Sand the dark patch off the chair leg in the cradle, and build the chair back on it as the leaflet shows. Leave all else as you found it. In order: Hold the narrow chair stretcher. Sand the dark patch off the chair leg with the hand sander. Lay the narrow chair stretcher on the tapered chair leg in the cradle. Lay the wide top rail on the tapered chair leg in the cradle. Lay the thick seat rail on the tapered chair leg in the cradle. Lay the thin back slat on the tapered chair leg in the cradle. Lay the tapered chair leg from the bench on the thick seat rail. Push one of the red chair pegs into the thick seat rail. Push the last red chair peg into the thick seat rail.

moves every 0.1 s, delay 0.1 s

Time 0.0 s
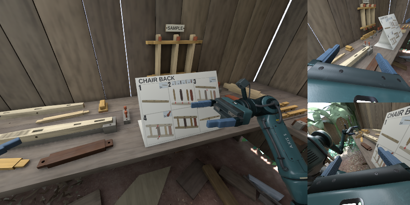C531 R537557326401507491491509599110e601599273 L399557309548507587580538453110e399610219 E497530

hold
R500498500 L500498500
R500494500e500494500 L500494500e500494500
R500488500e500487500 L500488500e501487500
R500482500e500481499 L500482500e501481500
R500478500e500478501 L500478500e499478500
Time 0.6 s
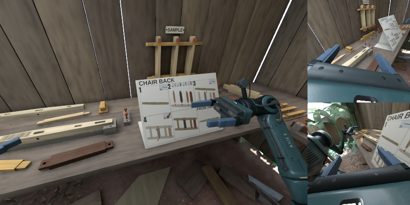C531 R537557326401507491491509599110e601600274 L399557309548507587580538453110e399610219 E497530

R500473500e501477503 L500473500e496476502
R500475500e501477502 L500475500e497477501
R500479500e500479500 L500478500e500479500
R500480500e500480499 L500480500e501479500
R500479500e500479500 L500479500e500479500
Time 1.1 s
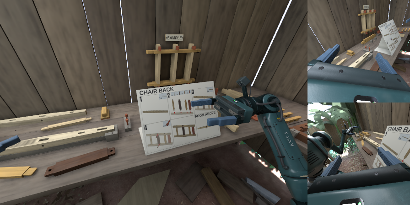C531 R537556326401507491491509599110e602599274 L399555309548507587580538453110e398609220 E497530

R500479500e500479500 L500479500e500479500
R500479500e500479500 L500479500e500479500
R500479500e500479500 L500479500e500479500
R500479500e500479500 L500480500e500479500
R500480500e500479500 L500480500e501480500
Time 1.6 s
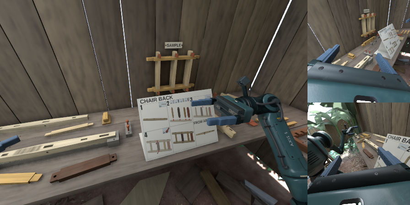C531 R537555326401507491491509599110e602599274 L399555309548507587580538453110e398609220 E497530

R500480500e500480500 L500480500e501480500
R500480500e500480500 L500480500e500480500
R500481500e500481499 L500481500e501480499
R500481500e500481499 L500481500e501480499
R500483500e499481498 L500482500e502481499
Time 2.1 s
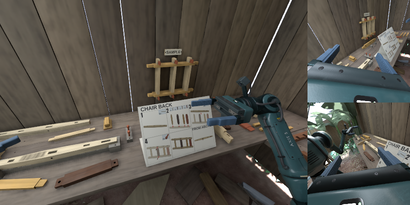C531 R537556326401507491491509599110e602599274 L399556309548507587580538453110e398609219 E497530

R500487500e499484497 L500487500e504484499
R500493500e499491498 L500494500e504491499
hold
hold
hold
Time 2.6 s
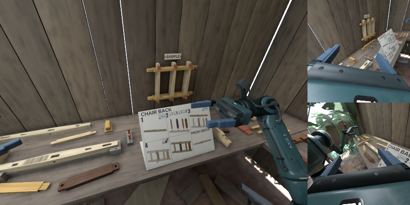C531 R537558326401507491491510599110e601600273 L399558309548507587580538453110e399610219 E497530

hold
hold
E510502
E534507
E567515
E599522
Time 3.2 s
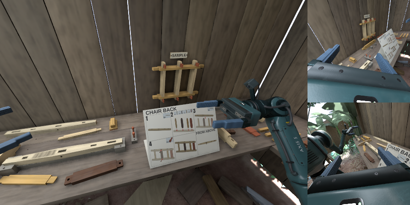C532 R548557321400507502503509600110e606599262 L409557320558507581574538444110e399609231 E503532

E620526
E626527
E612524
E583518
hold
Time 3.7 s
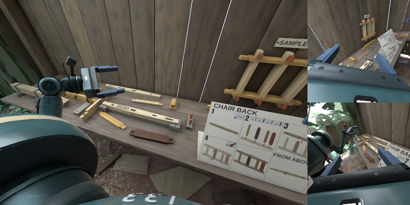C540 R593554279419507558559509580110e607596197 L478554357594507534529538412110e419606289 E538539

hold
hold
hold
hold
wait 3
B500503498
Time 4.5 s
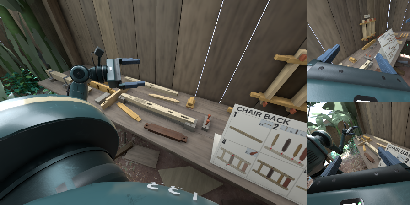C541 R597554272424507564564509576110e605596189 L488553358596507527522538410110e424606295 E542540

B500508494
B500513490
B500517487
R500500500 B501521485
B501524482
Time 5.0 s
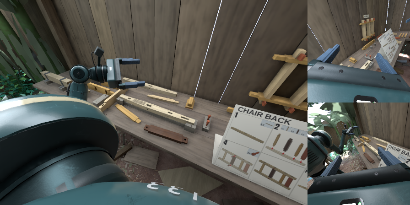C541 R597554272424507564564509576110e604596190 L488553358596507527522538410110e424606295 E542540

B501528479
B501531477
B501533475
B501535474
B501537473
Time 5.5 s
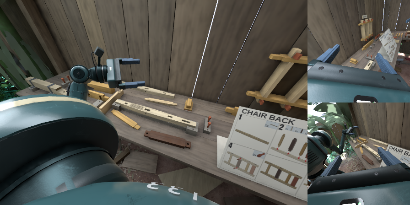C541 R597554272424507564564509576110e606596189 L488553358596507527522538410110e424606293 E542540

B501538472
B502538472
B502538472
B501537472
B501536473
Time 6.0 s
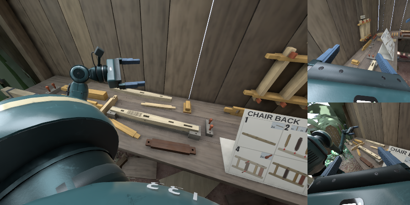C541 R597554272424507564565509576110e606596189 L488553358596507527522538410110e424606293 E542540

B501533475
B501531476
B501528478
B501525481
B501522484
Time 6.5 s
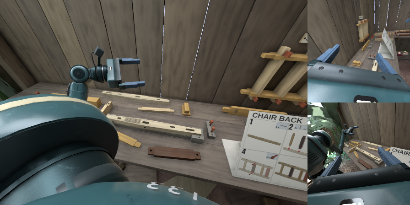C541 R597554272424507564565509576110e605596189 L488553358596507527522538410110e424606295 E542540

B500518487
B500513490
B500509493
hold
hold
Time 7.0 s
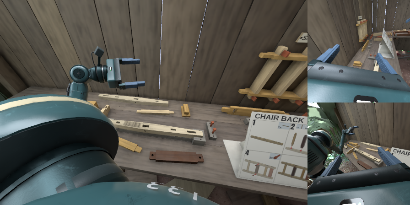C541 R597554272424507564564509576110e605596189 L488553358596507527522538410110e424606295 E542540

hold
hold
hold
L500502501500500501460
L503514506498501504460
L507529514495501508460
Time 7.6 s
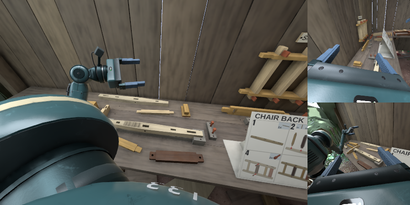C541 R597554272424507564564509576110e605596189 L488554358596507527522538410110e424606295 E542540

L510545522492502512460
L512556526490502516465
L512561528489502517500
L512560528490502517500
L512561528490503518500
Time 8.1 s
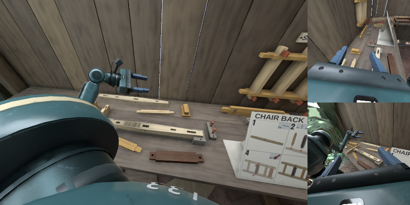C541 R597554272424507564564509576110e605596189 L494581371591536519510526404060e420600302 E542540

L511560528489502518500
L511559528489502517500
L511558527490502517500
L509551524491502515500
L507543520493501513500
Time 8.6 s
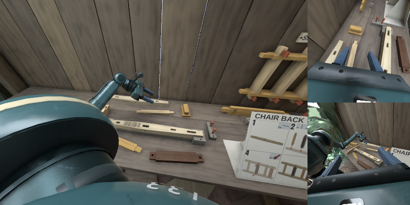C541 R597554272424507564565509576110e605596189 L499610385578563506500509400056e425593316 E542540

L506530515495501510500
L504519510497500506500
L502510505498500503500
L501505502
hold
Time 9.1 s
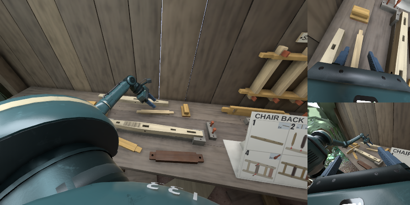C541 R597554272424507564564509576110e605596189 L502626392567574498497499400056e435591325 E542540

hold
hold
hold
L505508500
L511518499
L515526499500500501500
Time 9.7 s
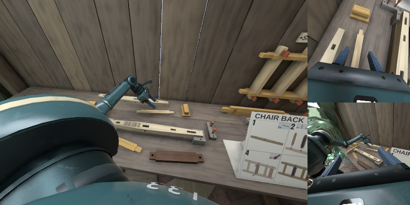C541 R597554272424507564564509576110e605596190 L503627392567574498497500400056e436591325 E542540

L515530499
L511527500
L507521500501500500500
L504516500
L502511500
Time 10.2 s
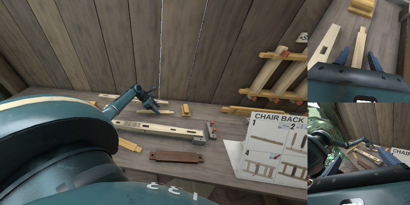C541 R597554272424507564564509576110e605596189 L509641392567574498497500400056e443595324 E542540

L501506500
hold
hold
L500499500500500500460
L499499500500500500460
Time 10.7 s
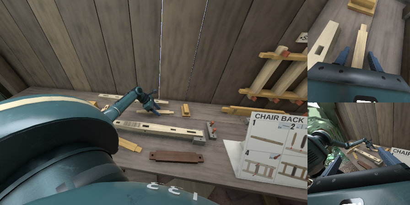C541 R597554272424507564564509576110e604596189 L510644392567575498497500400056e444596324 E542540

L499500500500500500460
L500500500500500500460
L500500500500500500462
hold
L500500500
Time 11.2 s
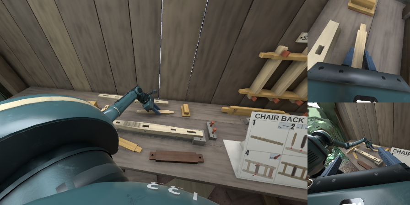C541 R597554272424507564564509576110e604596189 L510644392567575498497500400029e444596324 E542540

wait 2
L500485500
L501468500
L500450500
L500442498503503500500
L501451494511511500500
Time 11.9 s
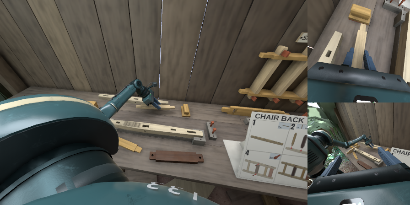C541 R597554272424507564564509576110e604596189 L510625392566575499496502400029e439592326 E542540

L502466491519519501500
L502479489523523501500
L502485489524524502500
L503488489524524502500
L502488489524523502500
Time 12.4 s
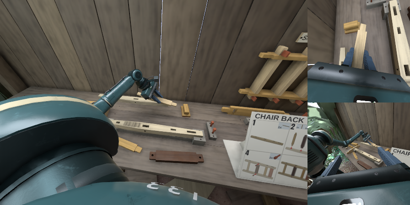C541 R597554272424507564564509576110e605596189 L511612386564577504457540419029e433589325 E542540

L502488489525523503500
L501487489525523503500
L502487489525523503500
L502487489525523504500
L502488489525522505500
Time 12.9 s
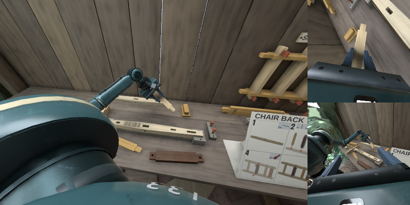C541 R597554272424507564564509576110e605596189 L512606380563577513429563470029e426586323 E542540

L502487489525522505500
L502487489525522505500
L502487490526522506500
L502487489526521507500
L502487489526520507500
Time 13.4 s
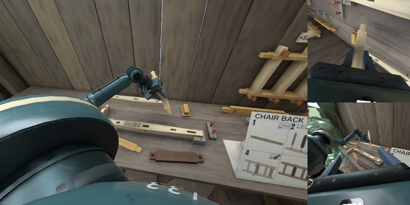C541 R597554272424507564564509576110e605596189 L513599374561575524422554531029e419581322 E542540

L503486489526520507500
L503486489526520508500
L502486489527520509500
L502487489526519509500
L502489491521515507500
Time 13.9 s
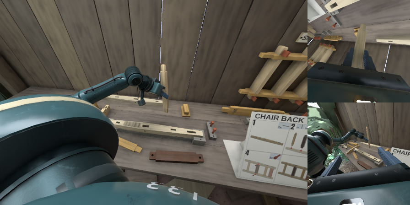C541 R597554272424507564564509576110e605596189 L514592368561570537437515576029e413573322 E542540

L502492494515511505500
L501495497508506503500
hold
hold
hold
B500500502
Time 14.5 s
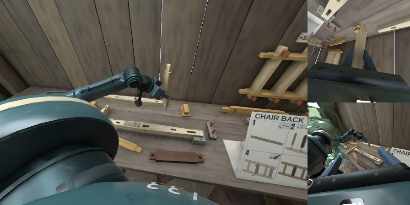C541 R597554272424507564564509576110e604596189 L515590367562567541445500583029e411571322 E542540

B499501510
B498502520
B497503531
B496503541
L500500500501500500500 B495504550
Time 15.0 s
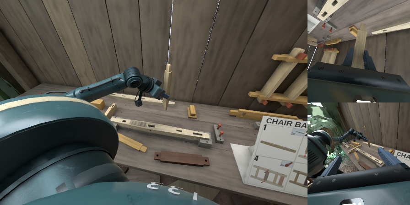C541 R597554272424507564564509576110e604596188 L515590367562567541445501583029e413571323 E542540

B494505559
B493506566
B493507571
B492507575
B492507579
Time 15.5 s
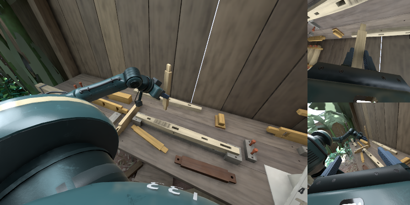C541 R597554272423507564564510576110e604596189 L515590367562567541445500583029e411571322 E542540

B492507580
B492507580
B492507578
B492506576
B493506572
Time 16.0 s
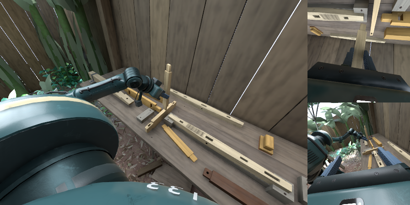C541 R597554272423507564564509576110e604596186 L515590367562567541445500583029e415571324 E542540

B493506565
B494505558
B495504551
B496504541
B497503532
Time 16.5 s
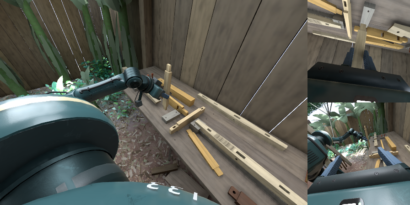C541 R597553272423507564564509576110e604596188 L515590367562567541445500583029e413571323 E542540

B498502521
B499501510
hold
hold
hold
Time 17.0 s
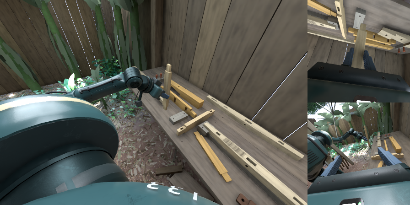C541 R597554272424507564564509576110e604596190 L515590367562567541445500583029e411571322 E542540

hold
R508508501494504501460
R518516502487508502460
R527525503480513502460
R533531504476516503464
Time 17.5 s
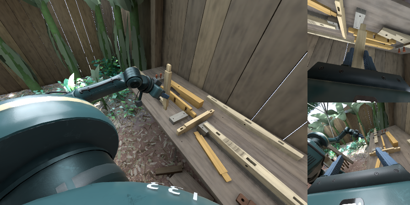C541 R602558273429514569570520569093e605594187 L515590367562567541445500583029e411571322 E542540

R537534504474518503500
R538534503475520502500
R539534502476521500500
R540536502477522499500
R541536502479524498500
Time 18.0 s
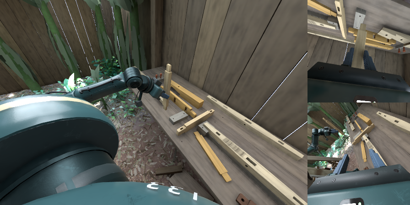C541 R624578275458550575587545519062e612584177 L515590367562567541445500583029e411571322 E542540

R542536502480525497500
R544536501481526495500e504494502
R545537500483527493500
R546538501485527491500
R547537500487527489500
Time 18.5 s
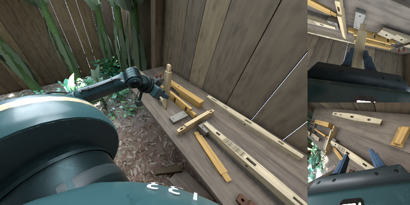C541 R647599276499576564586533462062e614580178 L515590367562567541444500583029e411571322 E542540

R549538500490527487500
R549537501492525485500
R545534501493522485500
R537528501495518487500
R526520501497513490500
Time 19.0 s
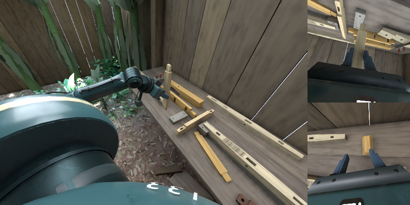C541 R670616276540580545568508427062e613583185 L515590367562567541444500583029e411571322 E542540

R517513501499508493500
R509507501499504496500
R503504500499502498500
R501501500
hold
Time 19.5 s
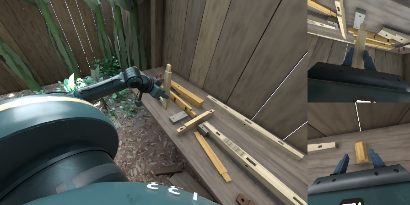C541 R677621276552577538559500419062e612586190 L515590367562567541445500583029e411571322 E542540

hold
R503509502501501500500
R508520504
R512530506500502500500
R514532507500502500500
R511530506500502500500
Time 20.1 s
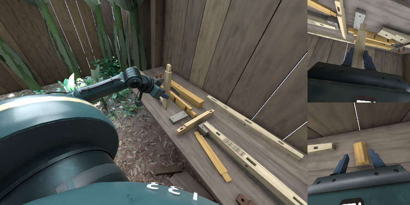C541 R680629278552577537558500418062e611588194 L515590367562567541444500583029e411571322 E542540

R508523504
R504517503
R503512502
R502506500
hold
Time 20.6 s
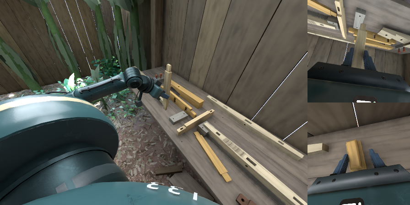C541 R684641280553577537556501417062e609590201 L515590367562567541445500583029e411571322 E542540

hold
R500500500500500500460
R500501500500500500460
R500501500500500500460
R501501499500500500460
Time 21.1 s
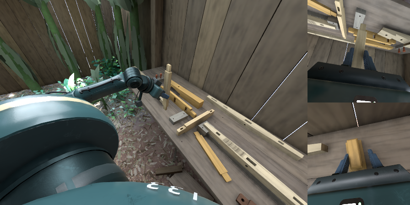C541 R684641280553577537556501417050e609590201 L515590367562567541445500583029e411571322 E542540

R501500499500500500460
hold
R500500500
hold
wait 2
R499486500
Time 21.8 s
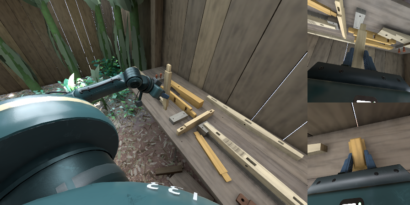C541 R684641280553576537556500417033e609590201 L515590367562567541445500583029e411571322 E542540

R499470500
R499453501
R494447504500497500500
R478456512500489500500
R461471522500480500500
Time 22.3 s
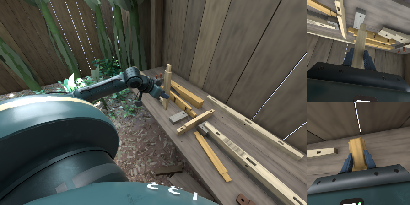C541 R682621281552576539559500420033e613586198 L515590367562567541445500583029e411571322 E542540

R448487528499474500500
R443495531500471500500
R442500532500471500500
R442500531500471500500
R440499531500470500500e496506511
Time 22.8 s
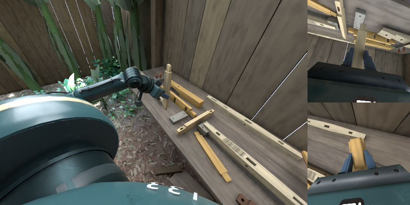C541 R653616296528577558590500457033e613585195 L515590367562567541445500583029e411571322 E542540

R440499530500470500500
R441500529500471500500
R441499529500471500500
R441499528500471500500
R442499527500472500500
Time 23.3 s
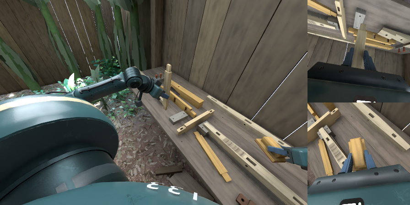C541 R621615312493577564599500511033e611587203 L515590367562567541444500583029e411571322 E542540

R449499523500475500500
R457498520500478500500
R470499513500485500500
R480499509500490500500
R490500504500494500500
